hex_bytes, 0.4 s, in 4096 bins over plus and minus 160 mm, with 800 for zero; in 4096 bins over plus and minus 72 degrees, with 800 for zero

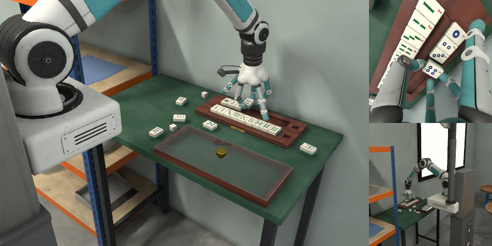R 229 559 1057, 8 99 10, 83 -12 55, 39, tips 0 -28 146, 105 -34 136, 16 23 147, -16 22 146, -106 -34 135. Base. Camera 612, 0 52 85, 100 -1 0

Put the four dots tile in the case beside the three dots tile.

7F97DD8AB7FF80E7F3C49800800800800800800800800800800800800800800800800800800
